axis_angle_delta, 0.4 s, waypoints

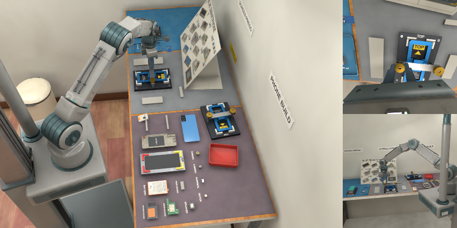R 524 419 70, 1 0 -100, -5 -100 0, 25. Base. Camera 183 -794 1238, 22 58 -78, 94 -34 0

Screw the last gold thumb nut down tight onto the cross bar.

position: 0.0 0.1 0.0; rotation: 0.01 0.01 -1.00 55.7; gripper: 1.5
base: 0.0 0.0 0.0
